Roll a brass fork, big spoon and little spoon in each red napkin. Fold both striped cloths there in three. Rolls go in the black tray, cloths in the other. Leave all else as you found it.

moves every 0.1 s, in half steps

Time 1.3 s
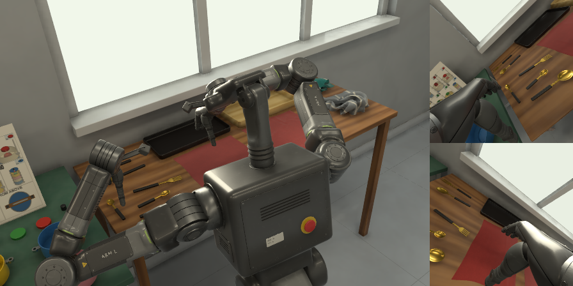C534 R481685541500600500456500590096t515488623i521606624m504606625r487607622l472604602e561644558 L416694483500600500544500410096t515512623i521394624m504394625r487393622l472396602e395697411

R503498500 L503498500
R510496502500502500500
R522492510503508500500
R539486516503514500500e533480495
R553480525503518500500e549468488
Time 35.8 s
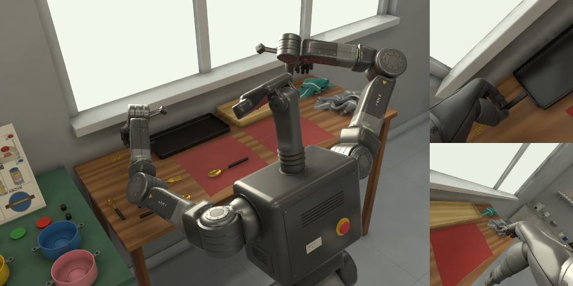C534 R561657580509598518543480588096t515488623i521606624m504606625r487607622l472604602e623633540 L414715575498600503552503414007t515466625i521444626m504444625r488449622l473448609e439693479

L584496489
L584496489499500499500
L583494490
L581494489
L581496489
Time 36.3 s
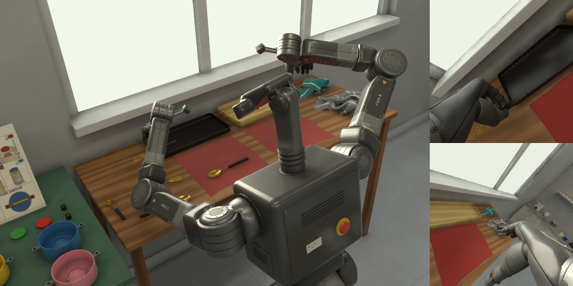C534 R562657580509598518543480588096t515488623i521606624m504606625r487607622l472604602e623632540 L437714573499600502552502414007t515466625i520444626m504444625r488449622l473448609e441699479

L581496489499500499500
L584494489
L583494487499500499500
L581496489e519500515
L580496490e509484513
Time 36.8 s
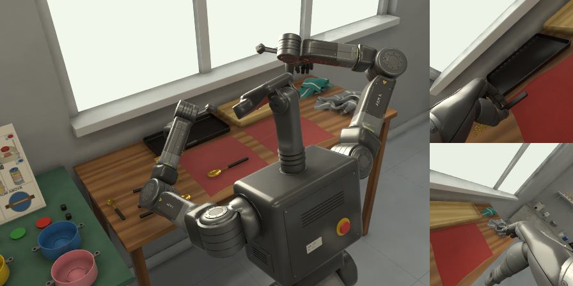C534 R562657580509598518543480588096t515488623i521606624m504606625r487607622l472604602e623632540 L456714571499600501552501415007t515466625i520444626m504444625r488449622l473448609e446702482

L583494490e505472514
L583494487499500499500e505466514
L583494487e510468518
L581494489499500499500e516468521
L581498489e519466521
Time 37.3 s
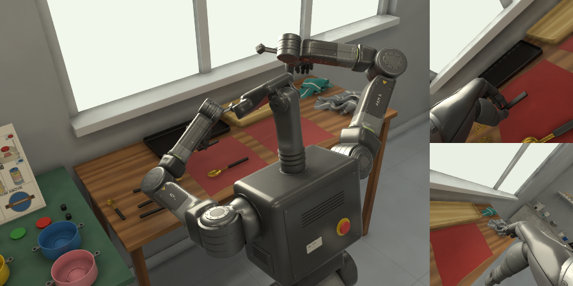C534 R562657580509598518543480588096t515488623i521606624m504606625r487607622l472604602e623632540 L477713568500600501552501415007t515466625i520444626m504444625r488449622l473448609e448695486

L581498489e520462522
L580510490e529478523
L575522491e530490521
L567532493499500499500e526486517
L556534493t500483494m501500500e518476514
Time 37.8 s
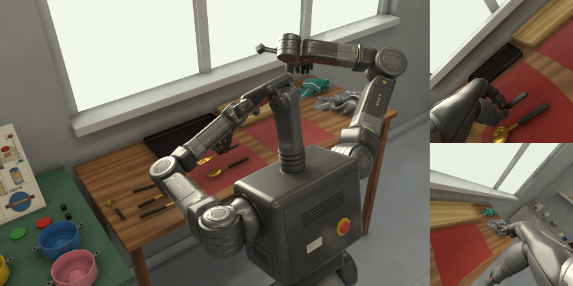C534 R562657580509598518543480588096t515488623i521606624m504606625r487607622l472604602e623632540 L497718567500600500552500415007t515466625i520444626m504444625r488449622l473448609e454689491

L541530495e512474511
L529524496e510478508
L513510496e506486503
Lt502489496i500507498m500503499l500499500
L500498497
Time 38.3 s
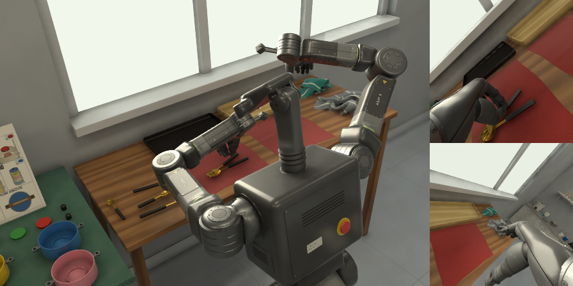C534 R561657580509598518542480588096t515488623i521606624m504606625r487607622l472604602e623632540 L502722566500600500552500415000t513458622i520449625m505445625r488450621l473448609e456685493

Lt502504502i501500501m499500501r500499500
Lt501501502m499503501
Lm500503501
Lt501497500m500504500
Lt501500501i500496501m500503499
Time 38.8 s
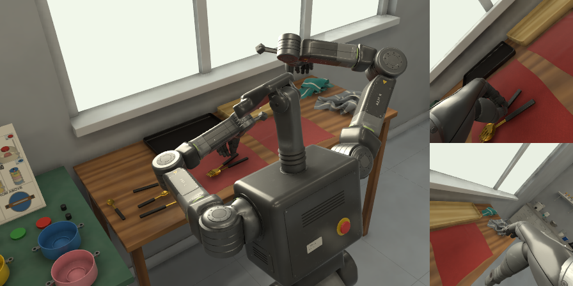C534 R561657580509598518543480588096t515488623i521606624m504606625r487607622l472604602e623632540 L502723566500600500552500415000t515459624i522448626m504449625r488449621l472448609e456685493

Lt500514503i501482503m501509490r501505496l501501499
Lt500527503i497462502m502513471r503515479l506510490
Lt500543499i495455498m502507457r503515458l510518471
Lt501534498i494463496m501499465r501506456l506512458
Lt501527496i496478495r499495469l500502464
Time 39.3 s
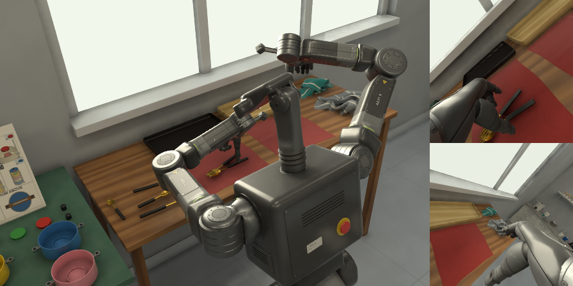C534 R562657580509598518543480588096t515488623i521606624m504606625r487607622l472604602e623632540 L502723566500600500552500415057t515502626i516401626m506459580r491464574l481465573e456685493

Lt500514497m500498495l499497481
Lm500498496r500498496
Ll500500498
L496496496t500499500i500501500r500500499
L486490491500504500500e483482493
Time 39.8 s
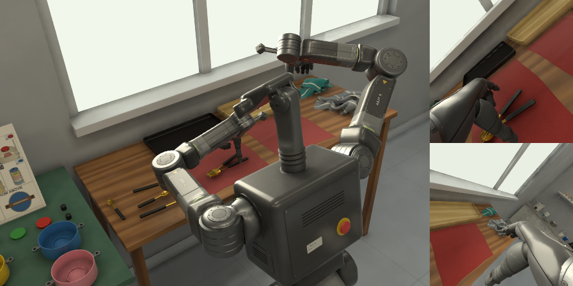C534 R562657580509598518543480588096t515488623i521606624m504606625r487607622l472604602e623632540 L502723566500600500552500415070t515511623i516396624m506456575r490461567l479462561e455685492

L475482485500508500500t500495502i500506502r500499499l500499498e468468486
L457470477500512500500t500496501i500504501l500499499e452468474
L448462469500516500500t500494501i500508501e442480463
L435456464500518500500t500497501i500503501e433484453
L430456461500522500500t500492501i500507501m500500498r500500498l500500498e431486444
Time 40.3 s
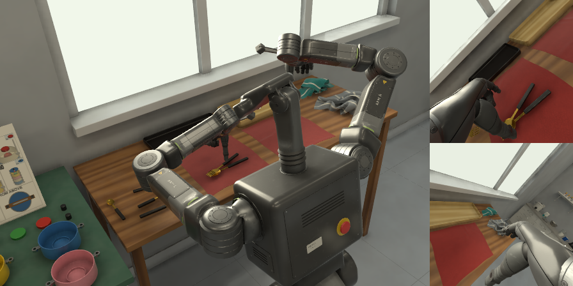C534 R561657580509598518542480588096t515488623i521606624m504606625r487607622l472604602e623632540 L490715560500600500541500409061t515505625i516402626m506456574r490460566l479461560e443679485

L426462457500524500500t499496500i499504500m500500499r499500500l500500499e428492435
L423472454500528500500t499495499i499505499m500500501e430498429
L420486451500532500500t500499499i500500499m500500501r500500501l500500501e430508420
L420492451500534500500t500497499i500502499e435512416
L422498449500534500500t500497499i500504496e442514415
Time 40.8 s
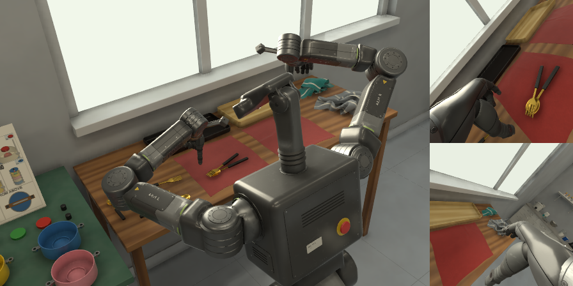C534 R561657580509598518542480588096t515488623i521606624m504606625r487607622l472604602e623632540 L471710548500600500516501401050t515498624i515409625m506456574r490460566l478461560e426679466

L422498449500534500500t500495496i500505495e449514414
L422498449500536500500t500495493i500505493e456512413
L420498448499536499500t500496493i500504492
L420498448499534499500t500497494i500504492
L419498449500534500500t500494491i500504493
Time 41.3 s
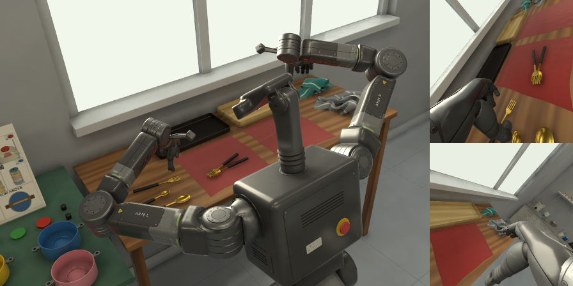C534 R561657580509598518543480588096t515488623i521606624m504606625r487607622l472604602e623633540 L451710536500600500486500401038t515491616i515418613m506456574r490460566l478461560e415682445

L420498451500536500500t501494492i501504493
L420498451500536500500t501495493i501504495
L422498449500536500500t501496496i501504497
L422498449500536500500t500496498i500504500
L422500449499536501500t500496499i500504500e496498463
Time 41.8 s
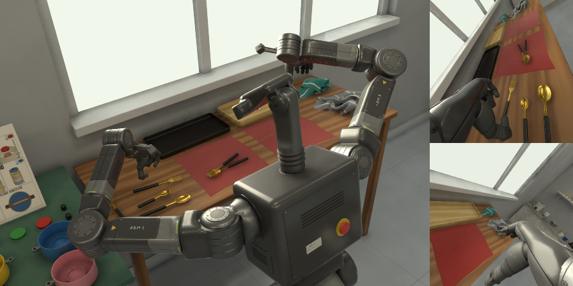C534 R561657580509598518542480588096t515488623i521606624m504606625r487607622l472604602e623633540 L433710525501600500459501409028t516483607i516424608m506456574r490460566l478461560e412685430

L422500449500536503500t500498500i500501500
L423502451501536501500t500496499i500504499m500500498r500500499l501500499
L427512452500536500500t501496500i501505500m500501500r500500501l501500500
L432530454499534501500m500500501r500500501
L438544459499532501500i501505500m500500501
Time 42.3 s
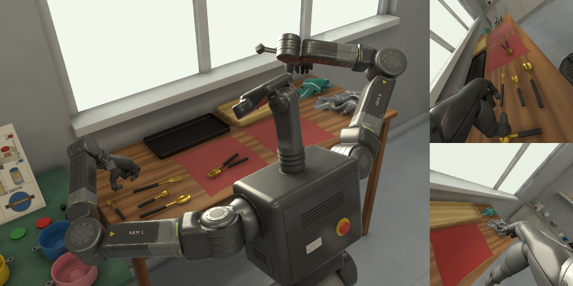C534 R561657580509598518542480588096t515488623i521606624m504606625r487607622l472604602e623632540 L413714512500600500432500427019t517477607i517431608m506457574r490460566l479461560e412685425

L447554462499530501500t500499500i500503500
L456550469500526500500t500497500i500503500
L467542476500522500500t500496499
L477528483501516501500t500498500i500501500r500500499
L491514490t500498499i500503499m500500499l500500499
